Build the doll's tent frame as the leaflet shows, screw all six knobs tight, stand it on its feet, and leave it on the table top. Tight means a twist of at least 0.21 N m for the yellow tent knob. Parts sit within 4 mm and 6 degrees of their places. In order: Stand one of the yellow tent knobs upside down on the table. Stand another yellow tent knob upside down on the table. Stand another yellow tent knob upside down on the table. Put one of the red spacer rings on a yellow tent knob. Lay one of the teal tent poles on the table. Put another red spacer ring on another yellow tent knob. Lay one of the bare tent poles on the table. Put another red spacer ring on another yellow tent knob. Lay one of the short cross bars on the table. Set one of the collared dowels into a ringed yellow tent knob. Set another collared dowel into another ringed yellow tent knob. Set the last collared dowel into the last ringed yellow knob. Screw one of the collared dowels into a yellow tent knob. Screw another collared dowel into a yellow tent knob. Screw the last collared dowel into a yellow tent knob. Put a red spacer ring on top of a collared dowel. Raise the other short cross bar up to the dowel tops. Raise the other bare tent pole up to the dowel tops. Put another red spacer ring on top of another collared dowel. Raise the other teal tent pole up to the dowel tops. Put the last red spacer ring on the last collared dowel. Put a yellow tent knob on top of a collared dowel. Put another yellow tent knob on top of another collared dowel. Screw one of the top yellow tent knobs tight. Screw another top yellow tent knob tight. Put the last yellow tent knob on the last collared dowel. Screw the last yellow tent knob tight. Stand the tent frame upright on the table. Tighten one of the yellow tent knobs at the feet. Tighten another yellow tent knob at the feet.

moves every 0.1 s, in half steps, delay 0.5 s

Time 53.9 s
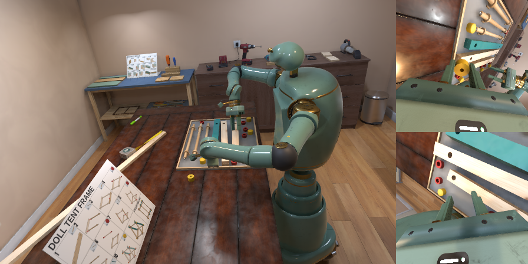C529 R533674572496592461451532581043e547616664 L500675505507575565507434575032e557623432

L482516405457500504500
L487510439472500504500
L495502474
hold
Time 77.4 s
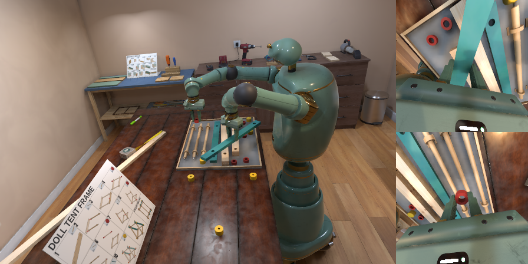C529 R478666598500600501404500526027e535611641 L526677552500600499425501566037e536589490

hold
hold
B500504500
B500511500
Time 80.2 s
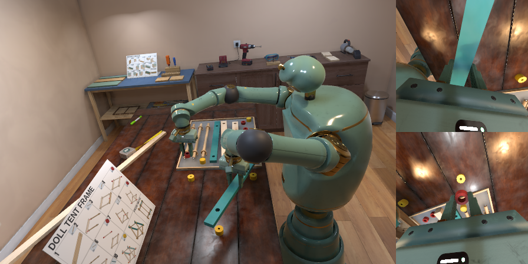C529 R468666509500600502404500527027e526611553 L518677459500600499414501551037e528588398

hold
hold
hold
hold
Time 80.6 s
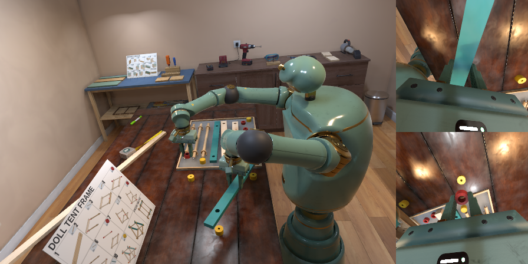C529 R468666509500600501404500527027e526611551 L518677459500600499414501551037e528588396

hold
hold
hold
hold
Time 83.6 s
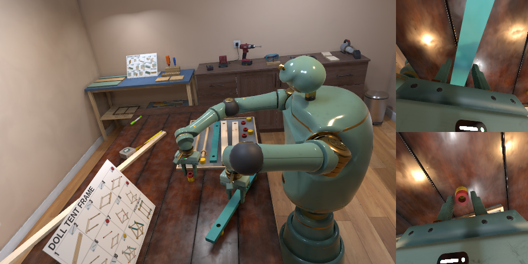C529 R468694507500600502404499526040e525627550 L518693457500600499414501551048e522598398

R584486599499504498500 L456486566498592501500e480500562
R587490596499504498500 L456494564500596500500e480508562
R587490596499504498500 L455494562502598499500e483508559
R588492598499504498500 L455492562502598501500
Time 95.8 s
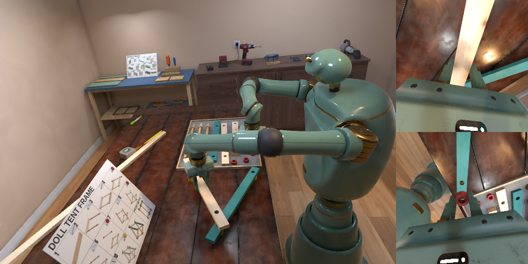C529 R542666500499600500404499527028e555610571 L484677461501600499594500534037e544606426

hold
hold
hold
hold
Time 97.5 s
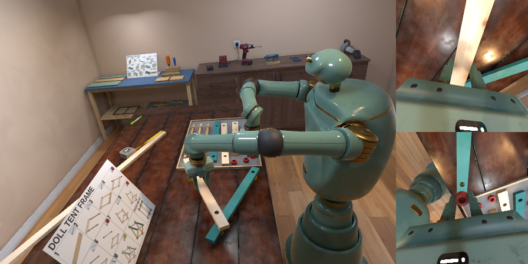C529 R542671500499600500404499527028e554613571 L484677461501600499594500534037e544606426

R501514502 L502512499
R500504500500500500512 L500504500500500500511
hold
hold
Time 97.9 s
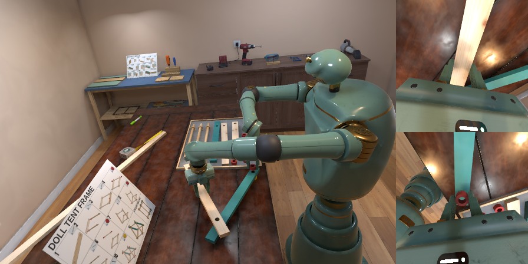C529 R542687499500600500404499527028e554623570 L484687460500600499594500534037e543611426

L502498499
hold
hold
hold
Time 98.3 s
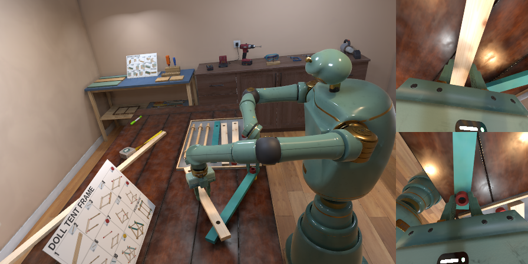C529 R542690499499600500404499527033e554624570 L484689460500600499594500535047e543612426

R501466502
R500436508500498500509 L500494500
R497438549500496500500 L502466501
R493462591500496500500 L507440509500500500493
R488480620500494500500e532486607 L530440539
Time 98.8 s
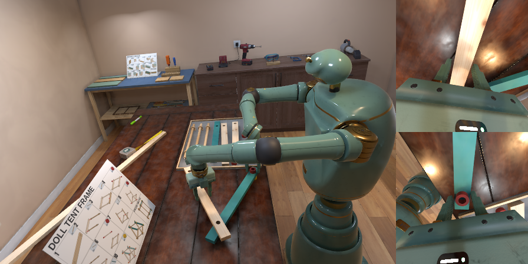C529 R542690499499600500404499527040e554624570 L484689460500600499594500535048e543612426

R486492629500494500500e542494611 L557460571498498501500
R489498630501494498500e548498605 L573480590
R489498630501494498500e557494600 L580492598500496500500
R487498630502492499500 L581496602
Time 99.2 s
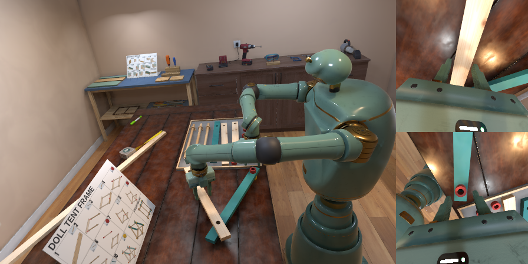C529 R542680503499600500403499526049e554618574 L484687460500600499594500535048e543611425

R487498632502492499500 L581498604501496498500
R487498632502494499500 L583500601
R487498630500494500500 L580498598500498500500
R487498630500494500500 L580498600500498500500
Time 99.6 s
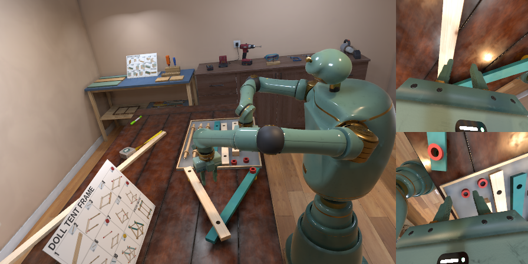C529 R539678529499600500402499522049e563616597 L494678473500600498593501535041e545603427

R488500628502494499500 L581498602502496499500
R489510615502494499500 L581498602502496499500
R490524596502494499500 L579500596
R493544558 L570516586499498498500
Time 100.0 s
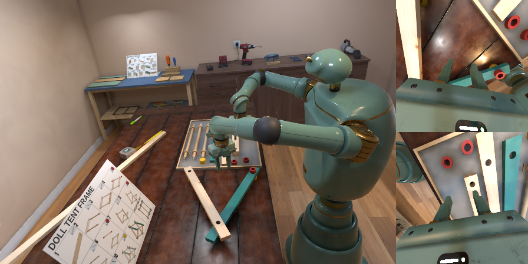C529 R536677557500600500401500516049e577615616 L510678494500600498592501538041e545600436

R498554523 L558534573
R501538504 L532552541502498499500
L512556513
L502538499
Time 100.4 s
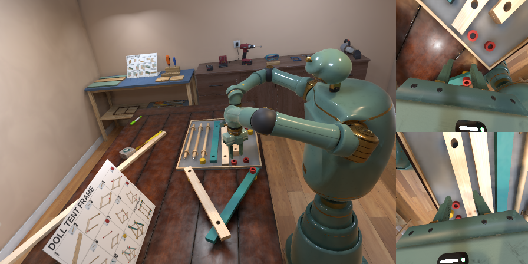C529 R533678583500600499401500512049e591615626 L527677517499600499592502540041e546599452

hold
L499500498
hold
hold
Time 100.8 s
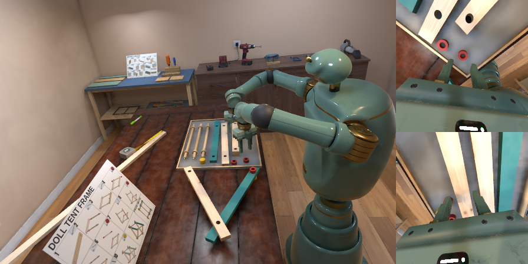C529 R532687591501600500401501510049e593619628 L538684532499600498591501542041e548603466

hold
hold
L500514500
R500502500 L500530500
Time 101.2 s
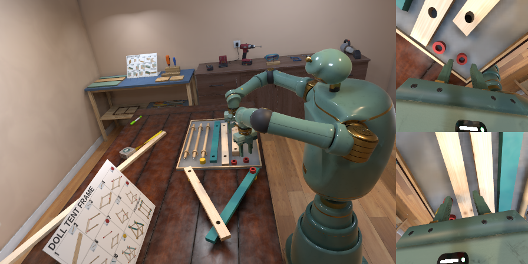C529 R532687591500600500401500510049e593619628 L538689532499600499591501542041e548607466

R500514500 L500534500
R500526500 L500528500
R500532500 L502528499
R500528500 L502526499
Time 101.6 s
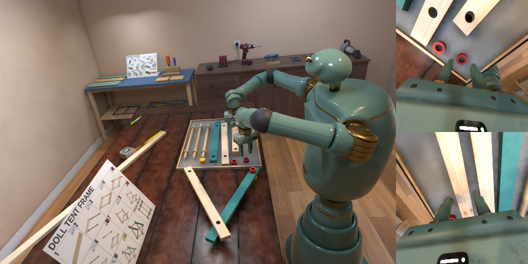C529 R532687591500600500401500510049e593619628 L538689532499600499591501542041e548607466

R502518499 L502516499
hold
hold
R500498500501500502460 L500498500500500500460
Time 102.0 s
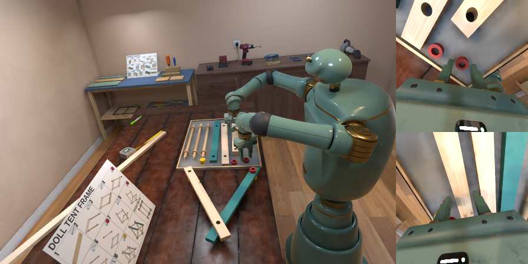C529 R532691591501600500401500510049e593620628 L538696532499600499591501542041e547611467

R500498500501500502460
R500498500500500500460
L502500499
R501498498
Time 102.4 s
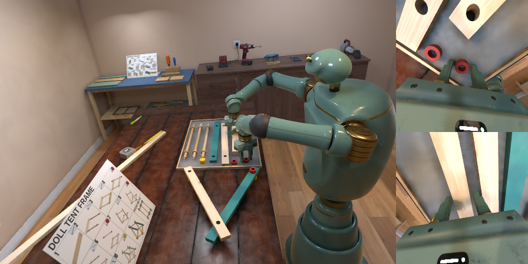C529 R532694591500600500401500510049e592622628 L538699532499600499591501542041e547613468

hold
hold
hold
hold
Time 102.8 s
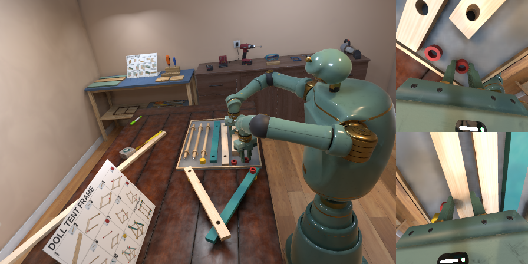C529 R532694591500600500401500510037e592622628 L538699532500600499591501542028e547613468

hold
L501500498
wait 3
R500468500 L499470498
R499436498500502500500 L498440494
R498412484500508500500 L493422475
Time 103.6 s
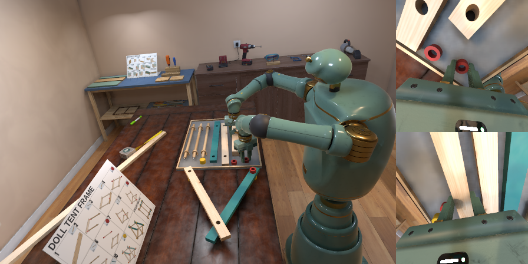C529 R532694591500600500401500510037e592622628 L538699532500600499591501542028e547613468

R492410465500518500500 L483424449
R477440427500534500500 L468444417
R468478395499552498500 L461466397
R463500382499560498500 L455480386
R462502380500560500500 L455482386e504472403
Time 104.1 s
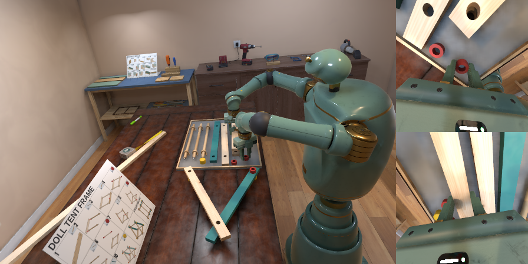C529 R532687591500600500401500511037e593619628 L538693531499600499591501542028e547609466

R464500381501560502500 L458482387e509476408
R466500381501560502500 L458482387
R464502379499560502500 L457482385
R462502380499560502500 L457482385
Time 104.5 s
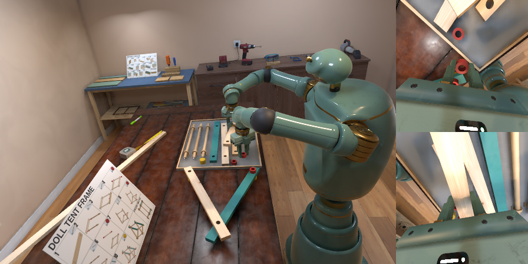C529 R528675577500600501406500535037e584615622 L533681516499600499591501542028e546600450

R463502382499560502500 L458482387
R462500380499562502500 L457482385
R464502381501562502500 L457482385
R465500383501558502500 L458482387
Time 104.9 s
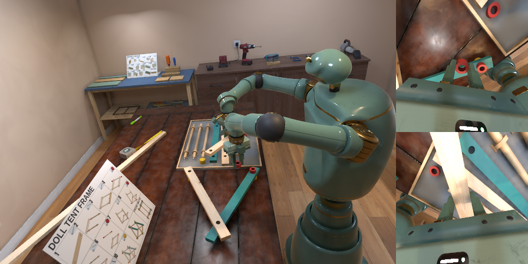C529 R520676551501600501431499572037e568617605 L524677492500600499591500542028e547595430

R468500401499550502500 L456480388e527514440
R477500427499538502500 L456482390
R487500462499520502500 L456482390e522520454
R494500487 L459480391e520518461
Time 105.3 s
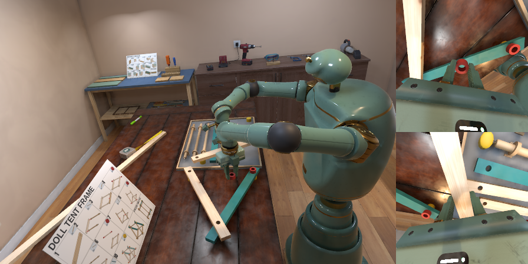C529 R512676526500600501470499595037e556619582 L515673468501600500591500542028e552594411

L466484410
R501498502500500500500 L474488430
L485494463e504508493
L494496487e501508496
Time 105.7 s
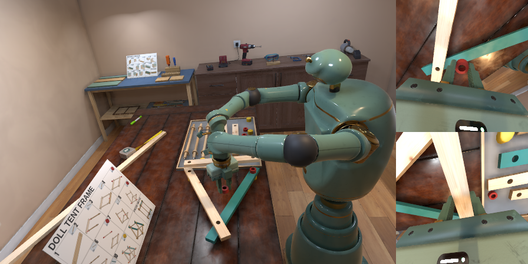C529 R505676505500600501507499600037e553621559 L506670444501600500591499542028e558596399

hold
R502498501
hold
hold
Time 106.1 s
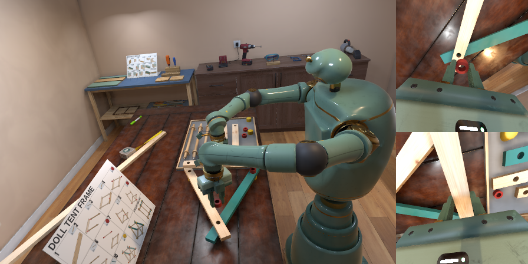C529 R505677503499600501509499600037e553621557 L498666423501600500591499542028e562600392

hold
hold
hold
L502498501
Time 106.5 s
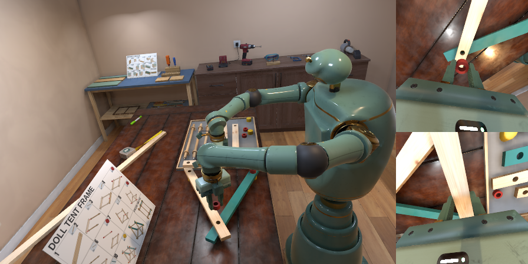C529 R505677503499600501509499600037e553621557 L498666422501600499591499542028e562600392

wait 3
L501532502
R500502500 L501564504
R500520500 L502580501
R500536500 L501574502
R500538500 L501556502
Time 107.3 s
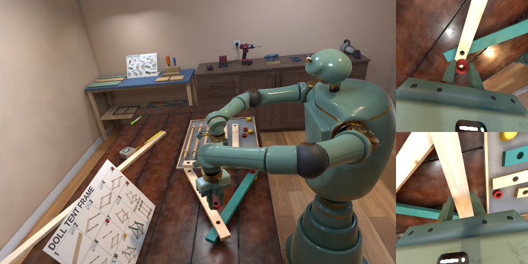C529 R505677503500600501509499600037e553621557 L498666422501600499591499542028e562600392

R502530499 L502536501
R502516501 L502516499
R502506501500500500511 L502504499500500500512
hold
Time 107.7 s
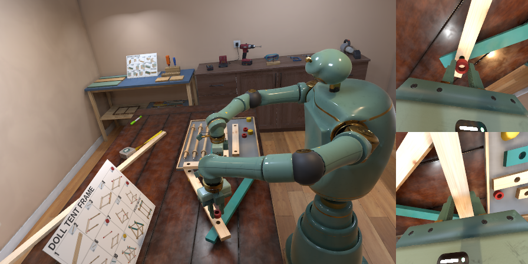C529 R505680503500600501509499600037e553622557 L498679423501600499591499542028e560605392

hold
R500498500
hold
hold
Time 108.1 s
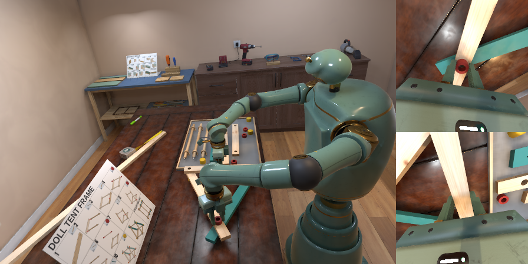C529 R505685503500600501509499600038e553626557 L498686423501600499591499542028e559610392

hold
R502468499 L502468501
R506438507 L502442508502502501487
R524438541 L509444545508506500500
R546460576 L512464588514510498500
R558480602 L512484617518514499500
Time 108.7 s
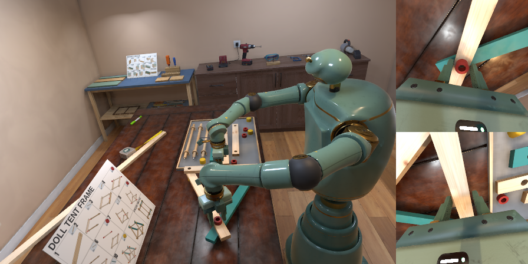C529 R505685503500600501509499600048e553626557 L498686423501600499591499542040e559610392

R563494611 L513498627522514498500
R564500609 L515506627525514499500
R566500608 L517506626525514501500e473516537
R566500610 L517506628523514502500e471518544
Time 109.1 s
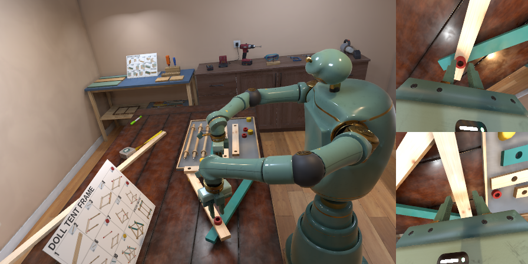C529 R506676506499600501509499600048e553621562 L499678426501600502592498540027e560606392

R567500612 L516506631523516502500e470524548
R564500611 L515506627524516504500e474524547
R566500610 L515506627526514503500
R566500610 L515506627526512503500
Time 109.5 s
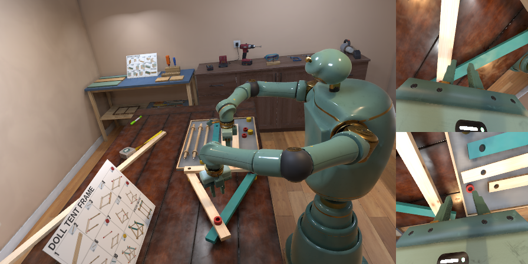C529 R519674528499600500509500600048e559619589 L501676452503599516595493530027e554608399

R566502608 L515506627524512504500
R564500609 L513504627524512506500
R563500607 L514504629525514508500
R555500591 L515504627525514508500
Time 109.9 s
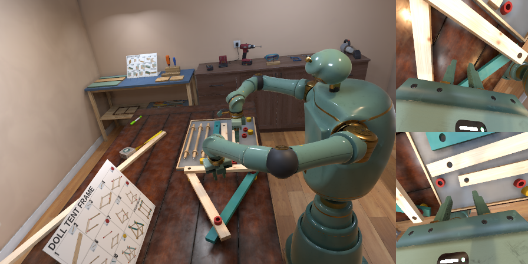C529 R532673551499600500509500600048e573619612 L504678479504595531598490517027e548612409

R542500569 L515506627525512508500
R523500539 L513506627527510507500
L511504621525510508500
L510504601521508507500
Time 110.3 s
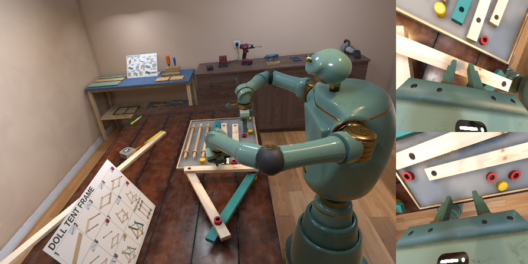C529 R546673575499600500509500600048e594620629 L506679506506588547599490506027e543619422

L509502576516506506500
L506500544
L500500515505500503500
hold
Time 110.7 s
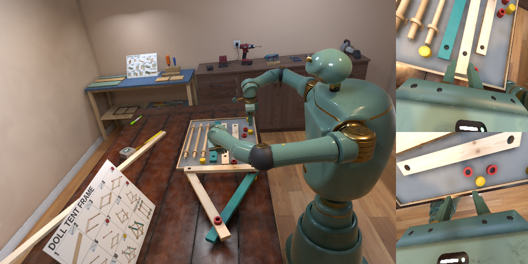C529 R555674589500600500509500600048e611621635 L509681534507579561600495495027e541627438

R502500499
hold
hold
B501498500
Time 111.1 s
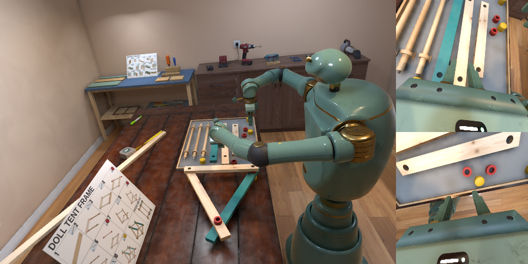C529 R555674590500600500509500600048e610621635 L511681551508572569599499489027e542633451

B504490500
B508479500
B513468500
B517458500
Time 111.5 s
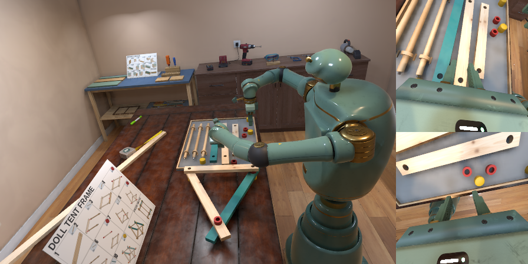C529 R555674590500600501509499600048e611621635 L511681551507572569599500489027e542633451

B520451500
B522444500
B523440500
B525438500
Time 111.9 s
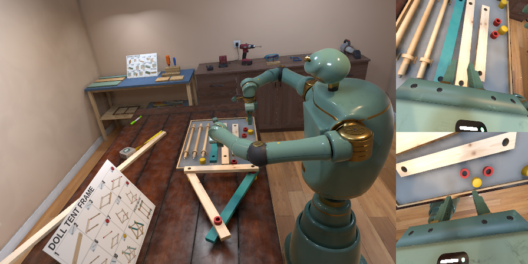C529 R554673593500600501509499600048e609621640 L510681555507571570599500490027e541633455

B525438500
B523441500
B521446500
B519454499
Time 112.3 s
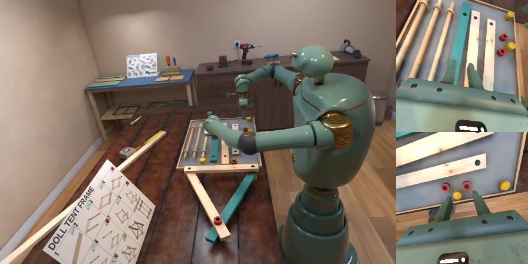C529 R547674615500600501509499600048e603621661 L503681576507572570599500490027e535633476

B516461499
R499498498 B511472500
B507482500
hold
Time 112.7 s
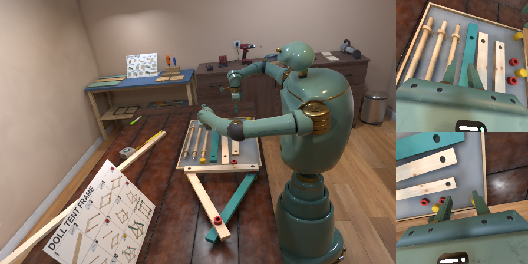C529 R539674642500600500509500600048e596621688 L496681603507572569599500490027e527633503

hold
hold
hold
hold
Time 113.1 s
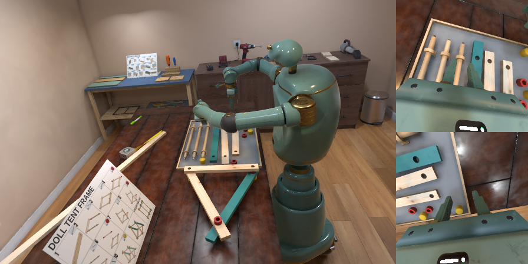C529 R535674660500600500510500600048e591621705 L491682621507572569599500489027e522633520

L501512502
L500522500
L501528502
L501526502
